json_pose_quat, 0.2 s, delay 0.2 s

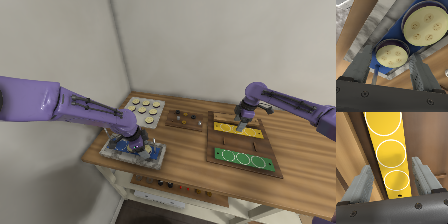R 574 -409 927, 0 0 -100, -95 30 0, 66. L 456 83 916, 5 -26 -96, 98 20 0, 64. Base. Head -3 43. Camera 133 -4 1447, 73 -4 -68, -5 -100 0
{"right": {"position": [0.574, -0.409, 0.927], "rotation": [0.001, 0.593, -0.805, 0.002], "gripper": 0.066}, "left": {"position": [0.456, 0.083, 0.916], "rotation": [0.103, 0.628, 0.767, -0.085], "gripper": 0.064}, "base": [0.000, 0.000, 0.000], "head": [-0.052, 0.749]}

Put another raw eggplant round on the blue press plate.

{"left": {"position": [0.492, 0.098, 0.942], "rotation": [0.055, 0.704, 0.706, -0.057]}}
